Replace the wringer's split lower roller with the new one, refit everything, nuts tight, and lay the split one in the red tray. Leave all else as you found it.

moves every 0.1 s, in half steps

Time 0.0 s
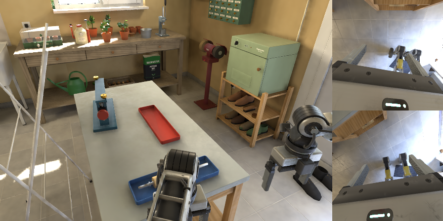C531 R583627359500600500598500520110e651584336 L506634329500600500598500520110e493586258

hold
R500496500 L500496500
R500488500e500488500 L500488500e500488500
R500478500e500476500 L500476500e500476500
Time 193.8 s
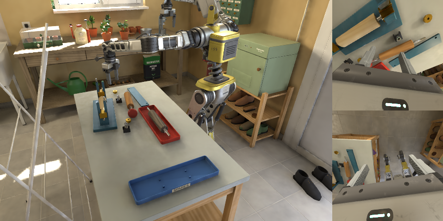C531 R504580693500600500577500564110e574536706 L419639570501600499547500588064e478571534

L552522490499560498500
L554524489499560498500
L555528491500560497500
L555530491500560497500
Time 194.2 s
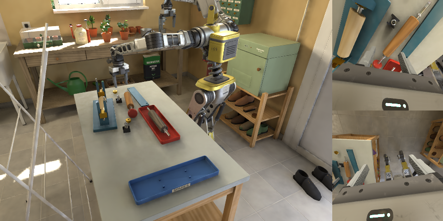C531 R504580693500600500577500564110e574536706 L431645568502600498581500558064e485567529

L555536491500556500500
L552542490500550500500
L536538492500536500500
L519528496500522500500
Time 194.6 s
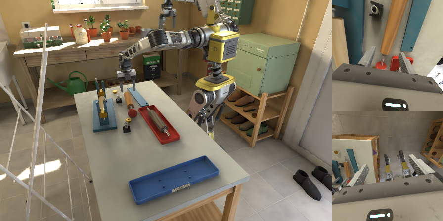C531 R504580693500600500577500564110e574536706 L441653566501600498596500529064e489564527

L506516498
L500504500499502498500
L500500500
L500500500500500500500
hold
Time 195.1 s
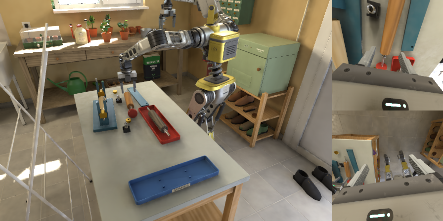C531 R504580693500600500577500564110e574536706 L441654566501600498597500526064e489564527

Re499508496 L498500501e503510498
L499508508
L497518517
L491534529
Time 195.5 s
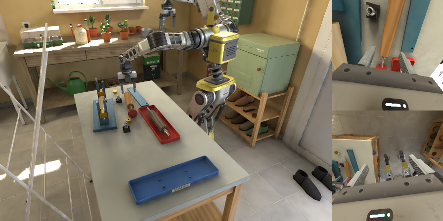C531 R504580693500600500577500564110e574537705 L441656568501600498597500526064e488566527

L489550537
L491560529
L496564512
L500558503
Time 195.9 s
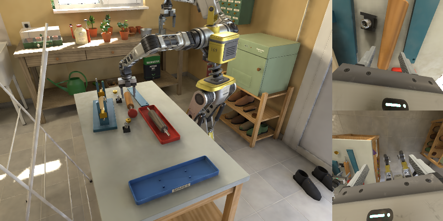C531 R504580693500600500577500564110e574537705 L439668573501600498596500526064e480572533

L500548500
L500536500
L500522500
L500510500
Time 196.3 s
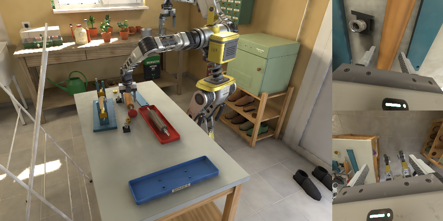C531 R504580693500600500577500564110e574537705 L439677573501600498596500526064e477574535

hold
hold
L500500500500500500460
L500500500500500500460
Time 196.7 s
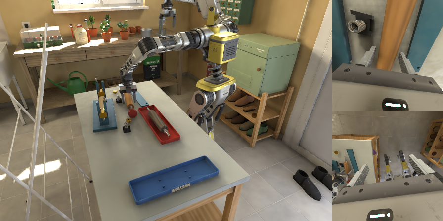C531 R504580693500600500577500564110e574537705 L439677573501600498596500526049e476575535

L500500500500500500460
L500500500500500500490
L500500500500500500490
L500500500500500500490
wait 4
L500488500
L500472500
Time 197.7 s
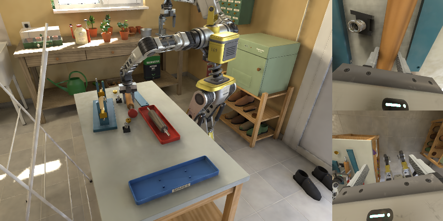C531 R503580693500600500577500564110e574537705 L439677573501600498597500526044e477574535

L496444498
L494418495
L486404488
L482404481501498502500e536480475
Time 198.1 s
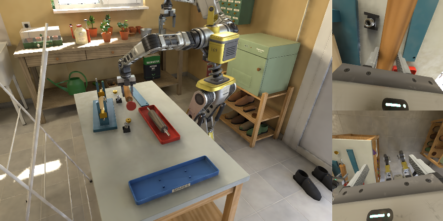C531 R504580693500600500577500564110e574537705 L437661572501600498596500526044e482569531

L474406474
L470410468
L465414461
L458420458
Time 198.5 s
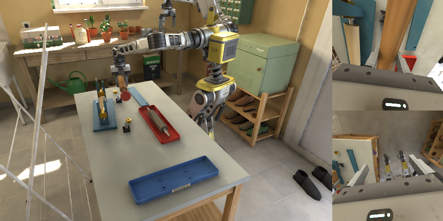C531 R504580693500600500577500564110e574537705 L431642565500600498596500527044e488566527

L454424452502500499500
L451430449
L446438445501500502500
L443448440
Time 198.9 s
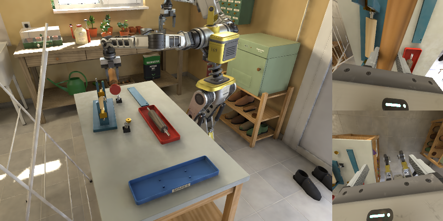C531 R504580693500600500577500564110e574537705 L420627553501600500596499527044e487566528

L441466437
L441484437
L451512449498498501500
L466536465
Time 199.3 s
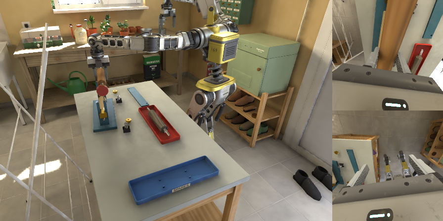C531 R503580693500600500577500564110e574537705 L408624540501600501596499527044e479570533

L482538481
L494528492
L500512497
L503500500500500500500
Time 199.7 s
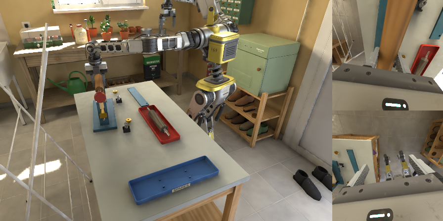C531 R503580693500600500577500564110e574537705 L405631538500600500596500527044e477572535

L501496502
hold
L500498500
L500508500
L501520502
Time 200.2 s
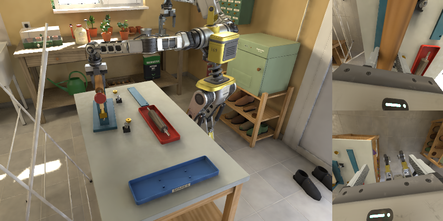C531 R504580693500600500577500564110e574537705 L405633538500600500596500527044e477572535

L501534502
L500544500
L502544499
L503538500
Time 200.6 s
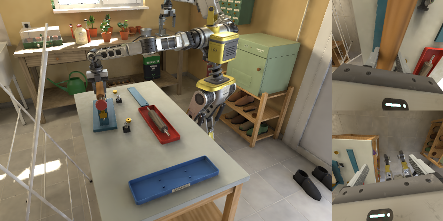C531 R503580693500600500577500564110e574537705 L405643538500600500596500527044e476574536

L501542502
L500550500
L500546500
L500534500
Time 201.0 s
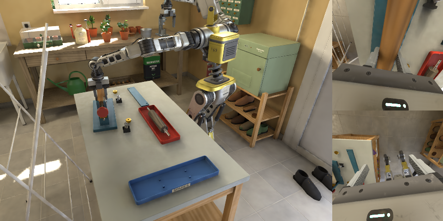C531 R503580693500600500577500564110e574537705 L405654538500600500596500527044e474576538

L500522500
L502514499
L502504499
hold
hold
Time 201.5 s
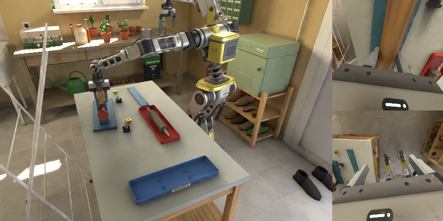C531 R504580693500600500577500564110e574537705 L405657538500600500596500527044e473577539

L500500500500500500520
hold
hold
hold
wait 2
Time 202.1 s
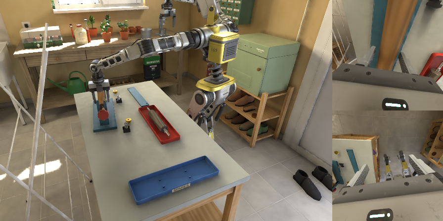C531 R504580693500600500577500564110e574537705 L405657538500600500596500527064e473577539

L500486500
L500470500
L502452499
L502440503500498500487
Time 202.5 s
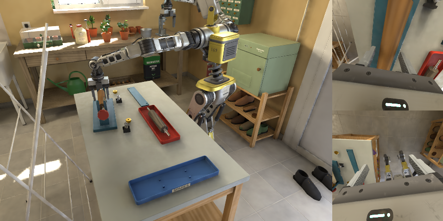C531 R504580693500600500577500564110e574537705 L405651538500600500596500527064e475575537

L508444521500484500500
L513460540500470500500
L520476559500456500500
L524490572500444500500e510496490
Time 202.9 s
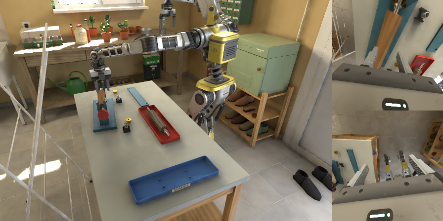C531 R504580693500600500577500564110e574537705 L408641546500600500588500547051e478572534

L524500572500438500500
L523506567500438500500
L522510563502438499500
L521514561502436499500
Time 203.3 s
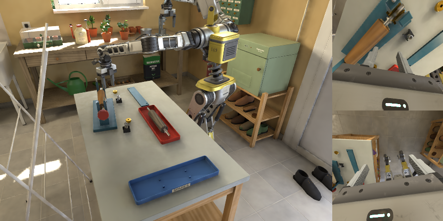C531 R504580693500600500577500564110e574537705 L413642561500600500558500581051e478572534

L520520559500436500500
L520526559500438500500
L519534558502438499500
L519544555502438499500
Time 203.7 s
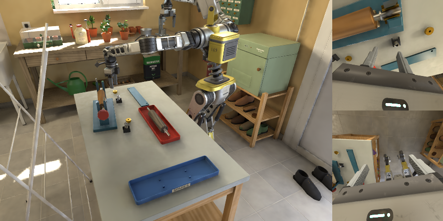C531 R504580693500600500577500564110e574537705 L418648574500600500514500599051e476573536

L515556546500442500500
L513564535500448500500
L507554520500462500500
L503536508501478502500
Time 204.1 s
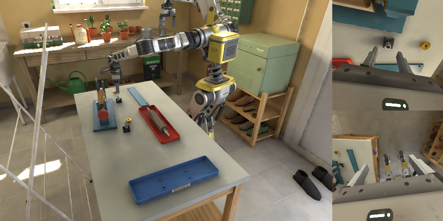C531 R504580693500600500577500564110e574537705 L420660582500600500477500597051e472578540

L501518502
L500506500500498500500
hold
hold
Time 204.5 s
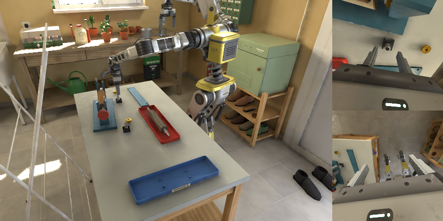C531 R504580693500600500577500564110e574537705 L420663582500600500473500596051e471578541

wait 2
L500508500
L500520500
L500540500
L498556501
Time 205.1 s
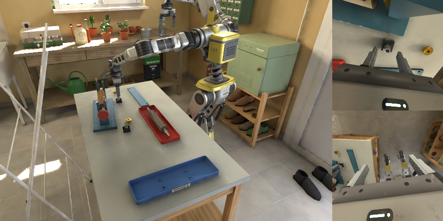C531 R504580693500600500577500564110e574537705 L420667582500600500473500596051e470580542

L500554500
L500544500
L500530500
L500520500
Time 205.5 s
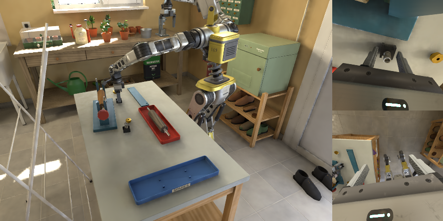C531 R504580693500600500577500564110e574537705 L420677582500600500473500596051e468584545

L500510500
hold
hold
L500498500500500500460
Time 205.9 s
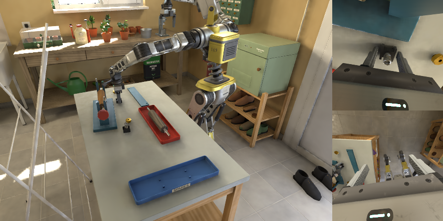C531 R504580693500600500577500564110e574537705 L420679582500600500473500596051e468584545

L500500500500500500460
L500500500500500500463
hold
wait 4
L500488500
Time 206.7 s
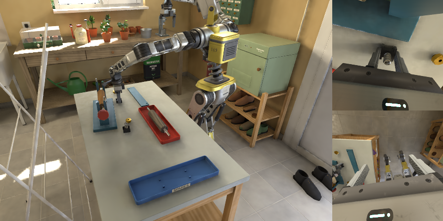C531 R504580693500600500577500564110e574537705 L420679582500600500473500596036e468584545

L500472500
L497446500
L496422498
L492408499
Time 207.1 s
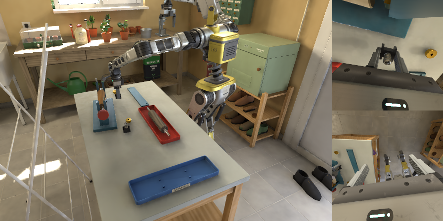C531 R504580693500600500577500564110e574537705 L420668582500600500473500596036e470580542

L488404496
L481402494
L475402493
L468408489
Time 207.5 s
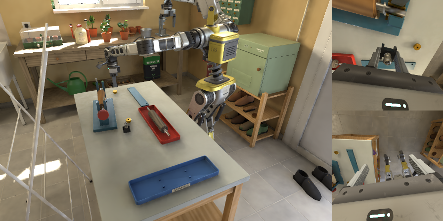C531 R504580693500600500577500564110e574537705 L416646581500600500473500596036e473576539

L458412486
L446420482
L436434479
L435460480
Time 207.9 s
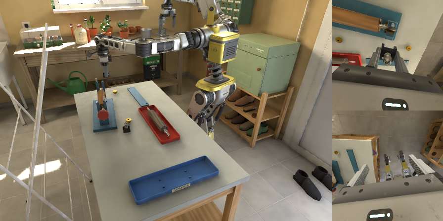C531 R504580693500600500577500564110e574537705 L404629577500600500473500596036e469579544

L440486481
L459508487
L481520494
L493516497
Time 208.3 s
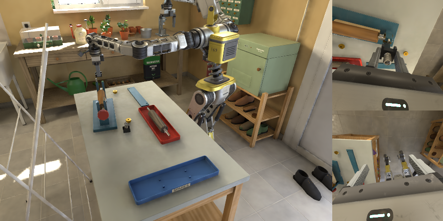C531 R504580693500600500577500564110e574537705 L395629574500600500473500596036e464583552

hold
hold
hold
L500510500
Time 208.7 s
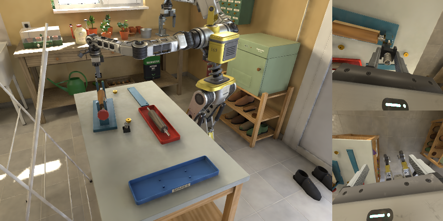C531 R504580693500600500577500564110e574537705 L395630574500600500473500596036e464583553

L500524500
L500534500
L500540500
L500544500
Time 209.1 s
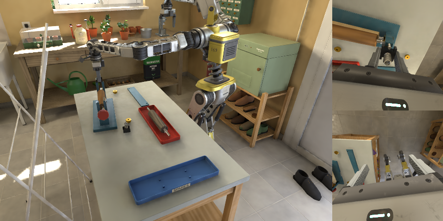C531 R504580693500600500577500564110e574537705 L395638574500600500473500596036e464585552

L500546500
L500548500
L500546500
L500534500
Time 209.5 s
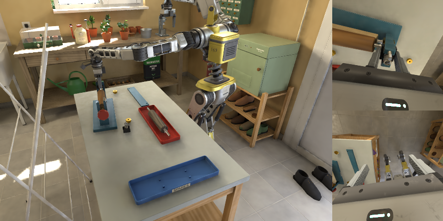C531 R504580693500600500577500564110e574537705 L395648574500600500473500596036e464587552

L500520500
L500508500
hold
hold
L500502500500500500515
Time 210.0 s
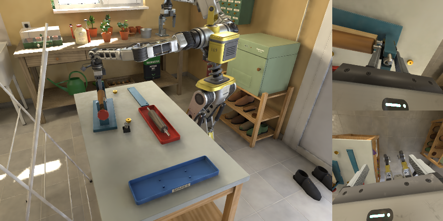C531 R504580693500600500577500564110e574537705 L395650574500600500473500596036e464588553

hold
hold
hold
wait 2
L500484500
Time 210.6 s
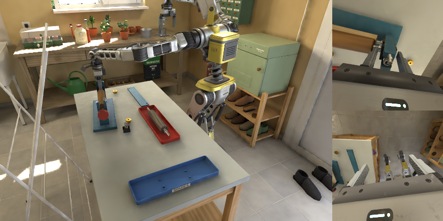C531 R504580693500600500577500564110e574537705 L395650574500600500473500596051e464588553

L500466500
L500442500
L500424497
L507416490
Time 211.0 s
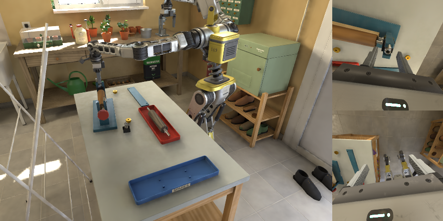C531 R504580693500600500577500564110e574537705 L395636573500600500473500596051e464585552

L517422476
L533444450
L549470427
L557496414
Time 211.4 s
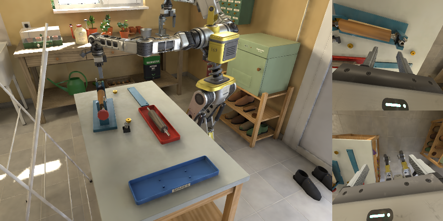C531 R504580693500600500577500564110e574537705 L404626561500600500473500596051e471577541

L560512411e567442435
L558524412
L557530414
L557536414
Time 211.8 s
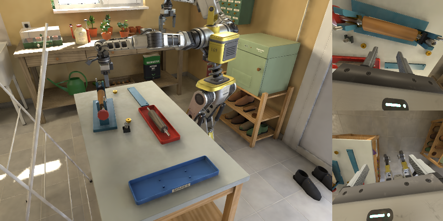C531 R504580693500600500577500564110e574537705 L417632542500600500473500596051e485565529

L556540416
L554542418
L553544419
L553548419
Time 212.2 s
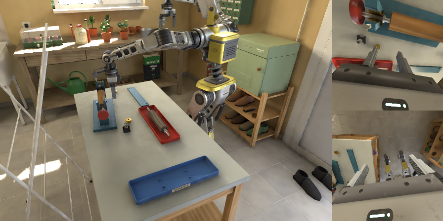C531 R504580693500600500577500564110e574537705 L429641523500600500473500596051e496562524

L553550419
L552552421
L550556425
L546558431
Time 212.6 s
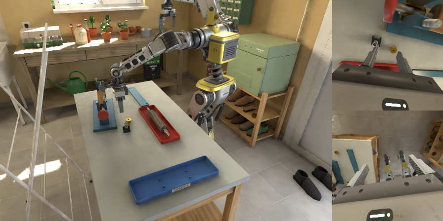C531 R504580693500600500577500564110e574537705 L440654506500600500473500596051e502565520

L539556438
L526546457
L514532478
L507516493
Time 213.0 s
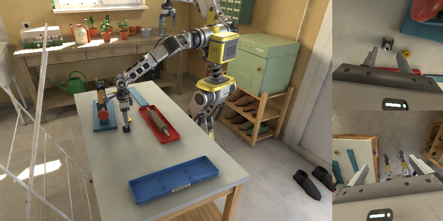C531 R504580693500600500577500564110e574537705 L445663498500600500473500596051e504570519

L502504499
hold
hold
hold
L500510500
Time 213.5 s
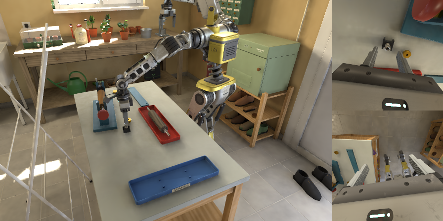C531 R504580693500600500577500564110e574537705 L445663498500600500473500596051e504570519

L500522500
L498540501
L497554500
L497554500
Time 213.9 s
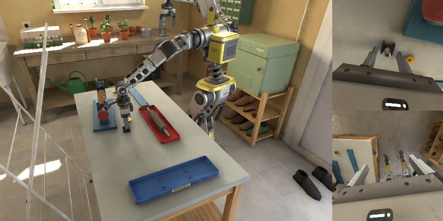C531 R504580693500600500577500564110e574537705 L445672498500600500473500596051e501575519

L500544500
L501530502
L500520500
hold
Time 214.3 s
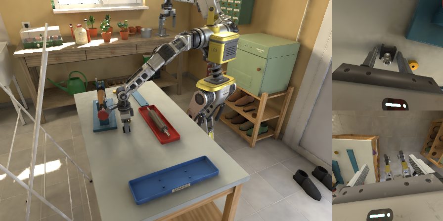C531 R504580693500600500577500564110e574537705 L445679498500600500473500596051e499580520

hold
hold
L500500500500500500460
L500500500500500500460
